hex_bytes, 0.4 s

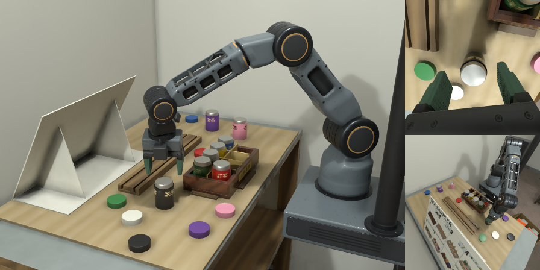R -100 526 1075, 1 98 20, 100 1 -8, 70. Base. Camera 1444, 0 38 93, 100 0 0

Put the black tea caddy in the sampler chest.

7E07EC8AA800800800401800800800
